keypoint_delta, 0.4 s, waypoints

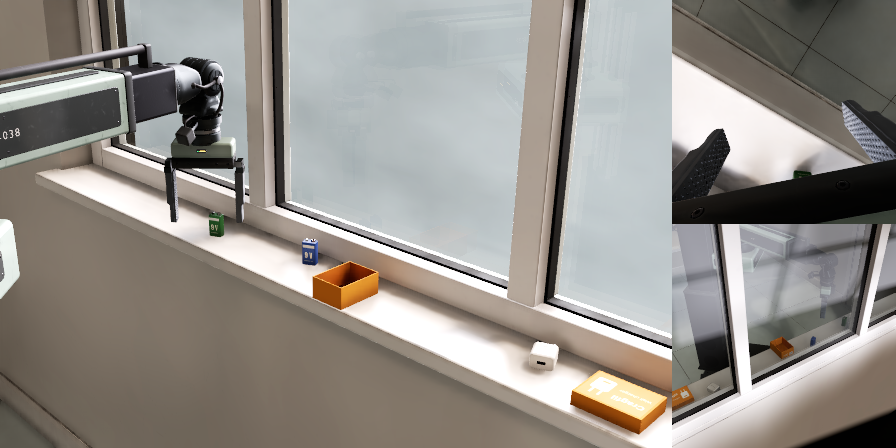R -237 544 1481, 0 100 0, -100 0 1, 110. Camera 628, 0 35 94, 100 -1 0

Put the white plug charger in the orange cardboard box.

R575500446483501495515500506
